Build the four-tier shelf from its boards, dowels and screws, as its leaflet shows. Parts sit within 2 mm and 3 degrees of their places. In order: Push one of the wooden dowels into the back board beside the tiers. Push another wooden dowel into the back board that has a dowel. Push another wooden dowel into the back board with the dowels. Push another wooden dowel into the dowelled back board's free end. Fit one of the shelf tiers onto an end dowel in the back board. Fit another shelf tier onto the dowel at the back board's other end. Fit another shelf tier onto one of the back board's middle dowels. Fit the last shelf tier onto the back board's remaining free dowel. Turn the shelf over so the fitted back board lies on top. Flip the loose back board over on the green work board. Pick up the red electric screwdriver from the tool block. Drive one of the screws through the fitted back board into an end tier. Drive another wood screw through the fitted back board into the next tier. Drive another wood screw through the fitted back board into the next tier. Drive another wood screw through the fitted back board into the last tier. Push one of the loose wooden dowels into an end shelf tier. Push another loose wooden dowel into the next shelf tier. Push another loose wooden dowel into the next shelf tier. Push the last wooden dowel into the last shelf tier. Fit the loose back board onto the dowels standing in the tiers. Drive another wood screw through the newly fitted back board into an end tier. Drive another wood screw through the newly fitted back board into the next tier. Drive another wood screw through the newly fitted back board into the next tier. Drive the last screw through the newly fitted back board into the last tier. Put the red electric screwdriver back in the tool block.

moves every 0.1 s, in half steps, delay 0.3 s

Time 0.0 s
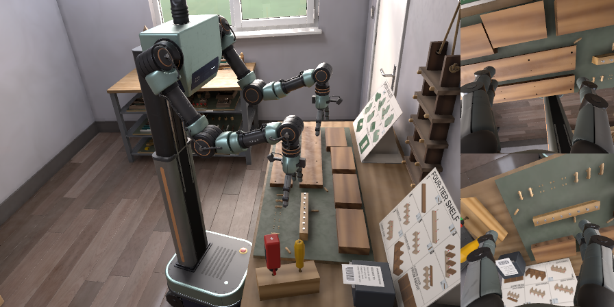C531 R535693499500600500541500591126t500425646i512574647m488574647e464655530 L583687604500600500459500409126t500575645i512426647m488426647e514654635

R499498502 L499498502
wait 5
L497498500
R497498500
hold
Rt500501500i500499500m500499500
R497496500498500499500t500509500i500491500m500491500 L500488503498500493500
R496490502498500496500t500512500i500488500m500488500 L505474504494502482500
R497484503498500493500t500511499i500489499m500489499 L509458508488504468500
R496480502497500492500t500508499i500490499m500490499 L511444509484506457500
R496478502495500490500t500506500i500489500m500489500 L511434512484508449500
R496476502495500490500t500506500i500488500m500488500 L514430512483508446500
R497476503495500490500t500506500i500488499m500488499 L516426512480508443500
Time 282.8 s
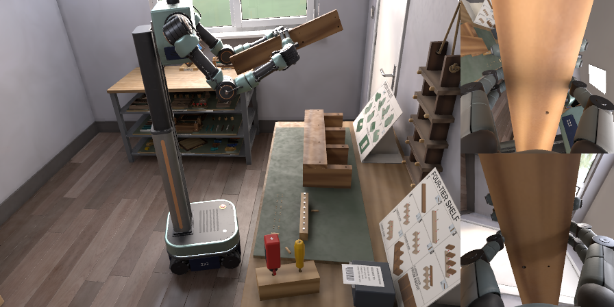C531 R561618698511501599466406505093t500442645i512552646m488552646e480647634 L551622703489500401465406504093t500556646i512446647m488446647e481641755

B504454445
B504446435
B504442429
B504439424
B504435419
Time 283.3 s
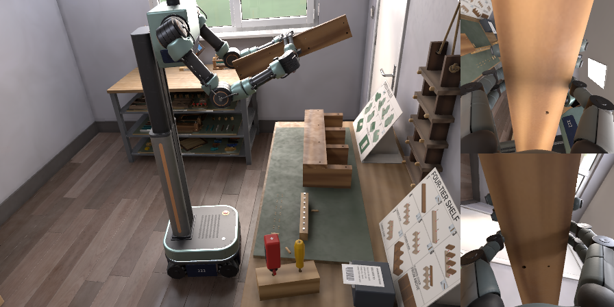C531 R563618658526501597467406510093t500442645i512552646m488552646e471647603 L554622664474500404466406509093t500556646i512446647m488446647e493641722

B503435419
B503434419
B503435420
B504440426
B503445432
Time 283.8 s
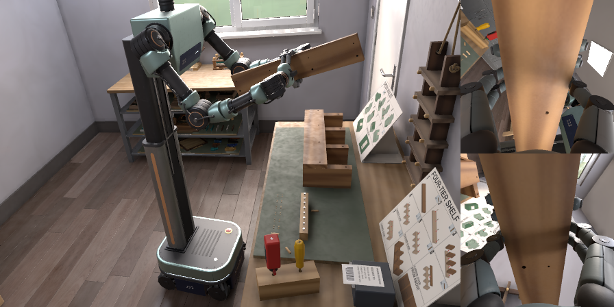C531 R550618586552501585471406519093t500442645i512552646m488552646e446647558 L543623594448500415470406518093t500556646i512446647m488446647e500641666

B504449437
B503457446
B503467458
L502498510499500502500 B502476470
B502484481
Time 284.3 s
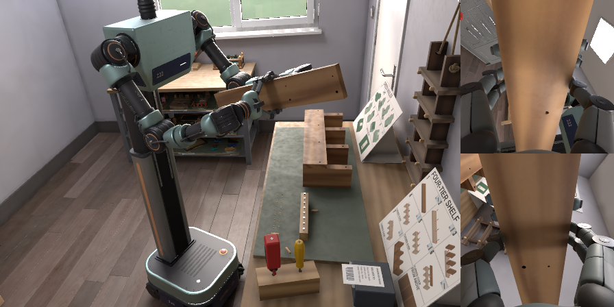C531 R520618525572501570477406525093t500442645i512552646m488552646e415647527 L515622535428500431476406525093t500556646i512446647m488446647e494641618

hold
hold
hold
hold
hold
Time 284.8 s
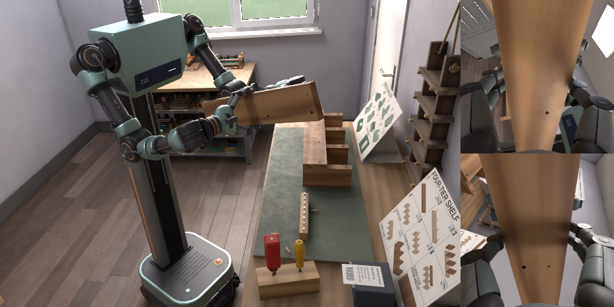C531 R507618508577501564479406527093t500442645i512552646m488552646e406647520 L504622518423500437478406527093t500556646i512446647m488446647e490641607

hold
R493498496t500531499i500478499m500478499 L498506509501500496500
Rt500509501i500494500m500493500 L505516525502502491500
R497496503t500499500i500501500m500501500 L513532549505502485500
R497492500t500499500i500503500m500503500 L519546570509502481500
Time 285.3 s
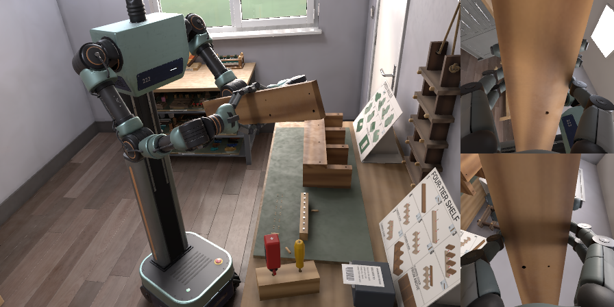C531 R508618509577501564479406527093t500442645i512552646m488552646e406647520 L505622519423500436478406527093t500556646i512446647m488446647e490641607

R494492500t500501500i500505500m500505500 L524558582511502478500
R493498499t500497500i500508500m500508500 L525560588509504474500
R487500494t500490500i500514500m500514500 L522560591511504469500
R479500487t500492501i500515500m500515500 L522560591511506469500
R467500477t500493500m500510500 L523562589512506471500
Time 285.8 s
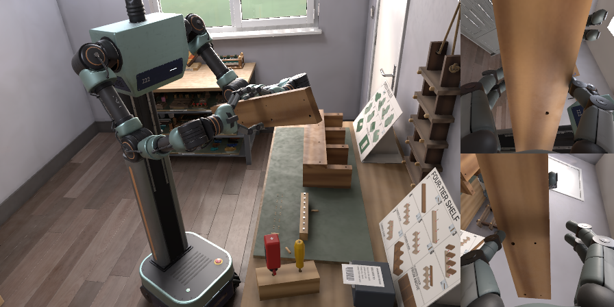C531 R508618509577501564478406527100t500439645i512555647m488555646e406647519 L510634533423515439464409522093t500556646i512445647m488446647e494644619

R455498466497502500500t500497500 L523564589512504471500
R450498460492506501500 L523564589512504471500
R452498458484512500500 L523562589512506471500
R459498465477518499500 L523562589512506471500
R467498471474520499500 L525562588511506472500
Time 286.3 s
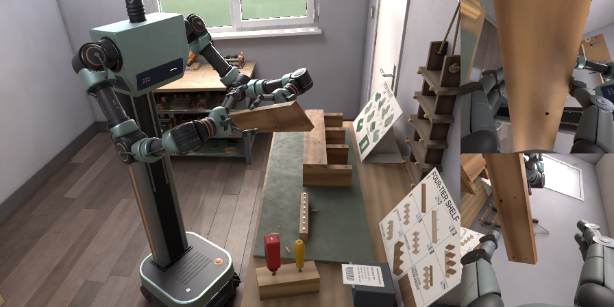C531 R501618503578502563479406529126t500428645i512571647m488571646e398647513 L517652556428542444442420515093t500556646i512446647m488446647e496645638

R474500475474522499500 L526564589512508471500
R477500478474522499500 L526562589514508472500
R479500479474522499500 L526562589514508472500
R478500476474522499500 L525564590515508473500
R478502476474522499500 L525562590515510473500
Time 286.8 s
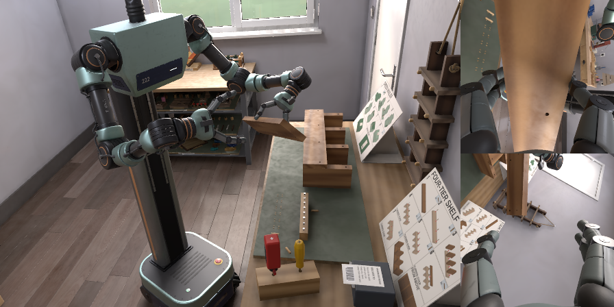C531 R493619494587513548486415550126t500427645i512571647m488571647e385648509 L524671579439565454424436511093t500556646i512446647m488446647e496644655

R478500476473522498500 L524562592516510472500
R477500478473522498500 L525560590515510471500
R479500479474522499500 L525560590515510471500
R477502478474522499500 L525560590516510472500
R478502476474522499500 L524562592516508472500
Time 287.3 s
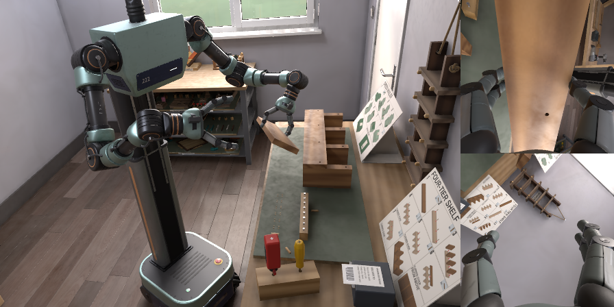C531 R488619487594521525497429571126t500427645i512571647m488571647e375649509 L532689603454583469411455510093t500556646i512446647m488446647e494640669

R478500476472522499500 L523562589516508472500
R478500476472522499500 L525564590516508469500
R477502475474522499500 L525562588515508471500
R477502475473522498500 L523562589515508471500
R477502475473522498500 L522562585514508472500
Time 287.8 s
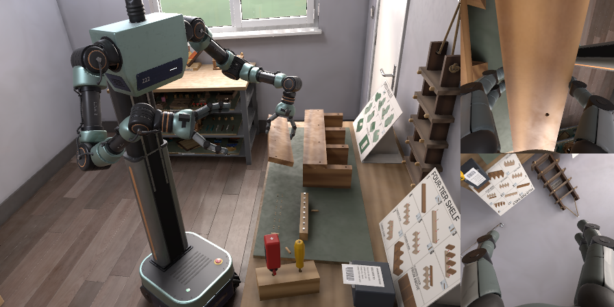C531 R483620481597525501512448585126t500427645i512571647m488571647e367650511 L540706626475596485404477513093t500556646i512446647m488446647e489636681

R477502475473522498500 L517570578514508475500
R475500473473522498500 L511578555510506482500
R475502473473522498500 L505580528506504490500
R474502472473522498500 L501570508
R475502471474522499500 L498554499
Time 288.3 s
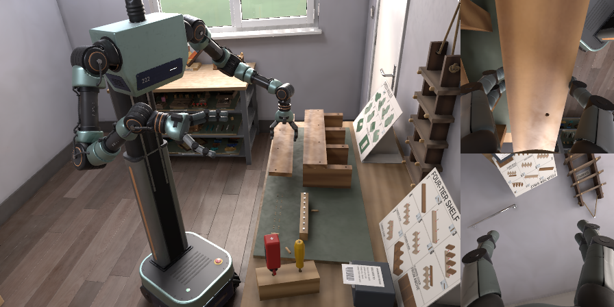C531 R478621473595521477529469591126t500427645i512571647m488571647e362652516 L547725648498600498402498518093t500556646i512446647m488446647e483637684

R475502471474522499500 L497532497
R475502473473522498500 L496514499
R475502473473524498500 L496502499
R475502473474522499500
R481500476476520500500
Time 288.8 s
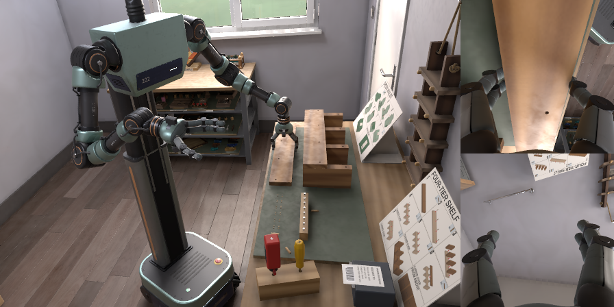C531 R473622466589512455546490588126t500427645i512571647m488571647e359655524 L548741651501600500402501520093t500556646i512446647m488446647e482643676

R484502481480516501500
R488500487486512501500
R489500491490510499500
hold
R496498499
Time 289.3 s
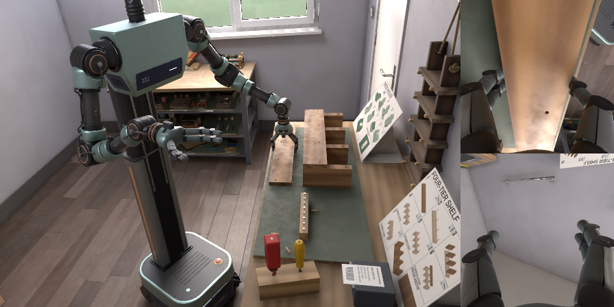C531 R468622460580501440560508579126t500427645i512571647m488571647e361657532 L547741650501600500402501519093t500556646i512446647m488446647e482644676

R497498500500500500500
hold
hold
hold
L500498500
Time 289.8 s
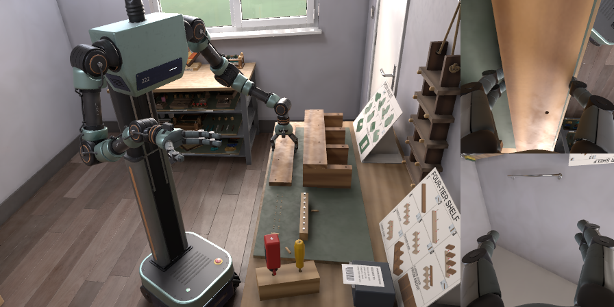C531 R467622459578499437563511577126t500427645i512571647m488571647e361657533 L547741650501600500402501519093t500556646i512446647m488446647e482644676

hold
hold
R497498500
hold
hold
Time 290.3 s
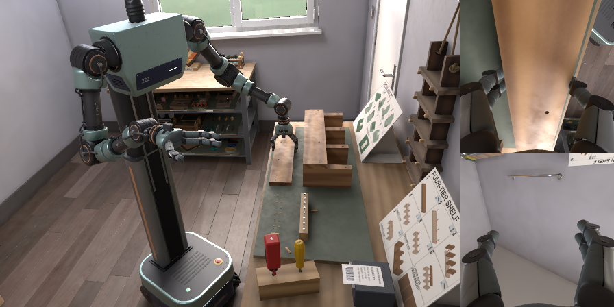C531 R467622459578499437563511577126t500427645i512571647m488571647e361657533 L547741650501600500402501519093t500556646i512446647m488446647e482644675

L499496502500500500500t500479500i500517500m500517500
Lt500501500i500500501m500500501
Lt500501500i500499500m500499500
L497494500t500502500i500497500m500497500
L497492500t500502500i500497500m500497500
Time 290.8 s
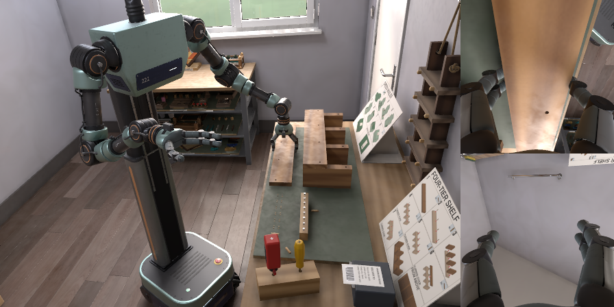C531 R467622458578499437563511577126t500427645i512571647m488571647e361657533 L548741650501600500402501519094t500557646i512445647m488446647e482644676

L497490500t500508500i500492500m500492500
L499480502t500511500i500489500m500489500
L499464504t500508500i500492500
L488448514t500503500
L473440525i500499500
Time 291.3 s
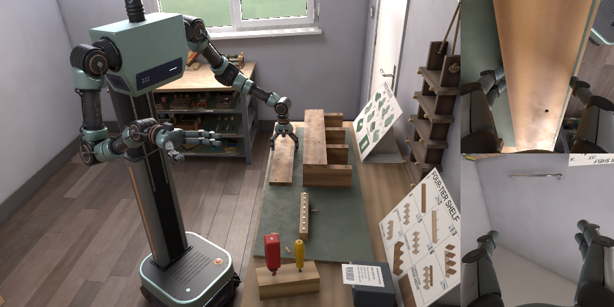C531 R467622459578499437563511577126t500427645i512571647m488571647e361657533 L547740650501600500402501519109t500564646i512438647m488438647e482643677

L458456533499500502500
L452482538
L456496533
L468498525
L483498514
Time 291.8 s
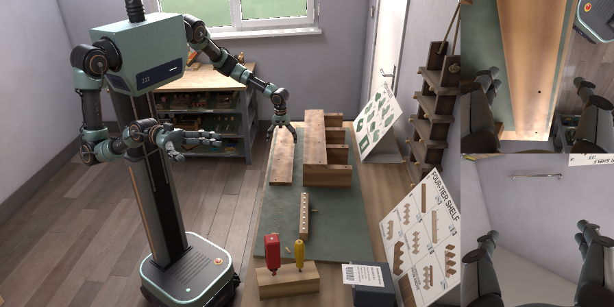C531 R467622459578499437563511577126t500427645i512571647m488571647e361657533 L542728656501600500402501519121t500569645i512432647m488432647e480631692

hold
L497498500
hold
hold
B502498499
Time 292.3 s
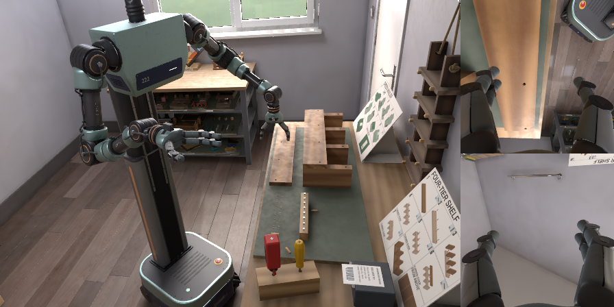C531 R467622458578499437563511577126t500427645i512571647m488571647e361657533 L537729660500600499402500519121t500570645i512432647m488432647e479628696

B506491497
B513481493
B520471489
B526463485
B530455483
B534449481
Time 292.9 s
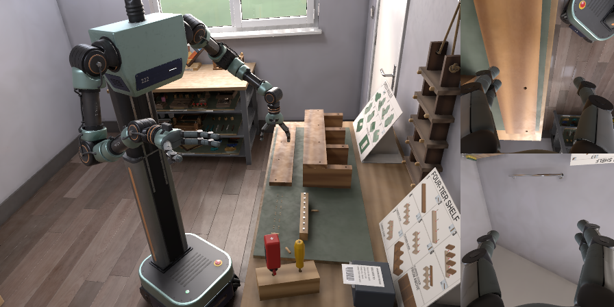C531 R465621454577498436564511576126t500427645i512571647m488571647e359657526 L537729654500600499402500521121t500570645i512432647m488432647e480628687

B537445479
B538443478
B537444478
B538443478
B536447480
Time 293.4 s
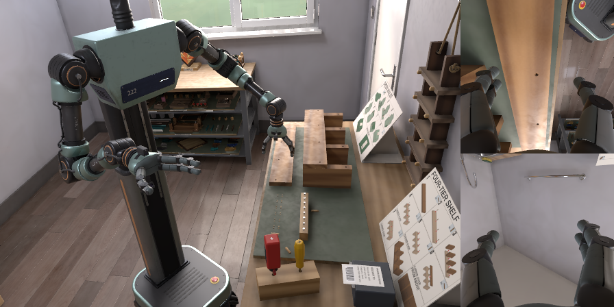C531 R450622417572499431569511572126t500427645i512571647m488571647e350657498 L536728613500600499404500527121t500570645i512432647m488432647e481628650

B534450481
B529456483
B523465486
B518474490
B512483494
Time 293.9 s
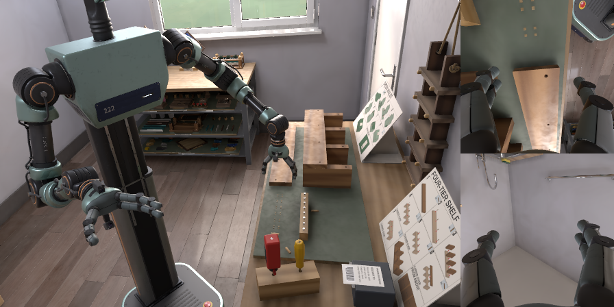C531 R432622381567499426574510567126t500427645i512571647m488571647e338657469 L531728569500600500406500534121t500570645i512432647m488432647e480628612

hold
hold
hold
hold
hold
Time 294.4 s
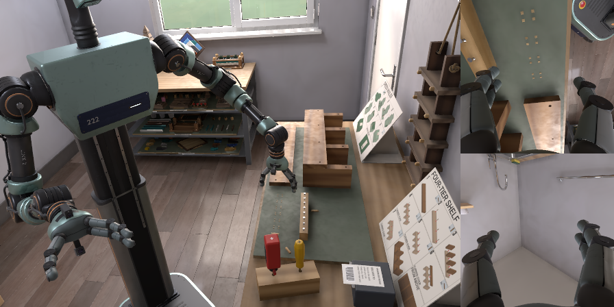C531 R424622368565499424576510565126t500427645i512571647m488571647e333657461 L529728554500600500407500537121t500570645i512432647m488432647e479627601

hold
hold
hold
hold
hold
